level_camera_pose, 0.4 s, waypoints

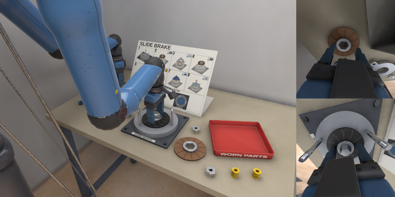R 9 535 739, 0 100 0, 53 0 85, 67. L -189 535 1093, 0 100 0, 47 0 -88, 67. Base. Camera 586, -2 52 85, 100 4 0
R502634435500600500553500585067 L453634523500600500547500412067 B500500500

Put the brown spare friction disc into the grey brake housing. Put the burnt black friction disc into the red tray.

R502634435500600500552500585067 L452636525500600500548500412067
